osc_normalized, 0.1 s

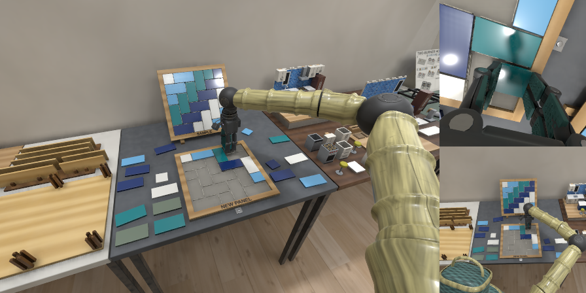R 837 -211 52, 0 0 -100, 99 11 0, 47. Base. Camera 134 -19 624, 76 -16 -63, -21 -98 0

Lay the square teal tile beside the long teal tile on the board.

[0.000, 0.003, -0.026, 0.000, 0.000, 0.000, 0.33, 0.000, 0.000, 0.000]
